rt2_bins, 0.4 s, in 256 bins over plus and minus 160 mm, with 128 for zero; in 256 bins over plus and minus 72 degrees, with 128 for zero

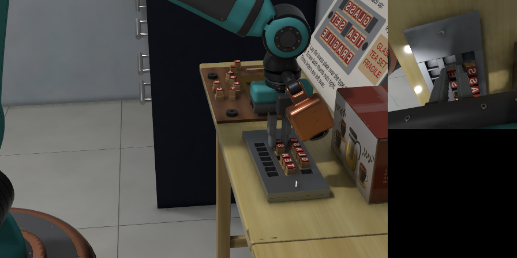R 693 38 37, -1 0 -100, 98 19 -1, 14. Camera 613 -1014 606, -7 88 -46, 100 7 -2

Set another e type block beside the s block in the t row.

0 127 128 130 128 128 128 188
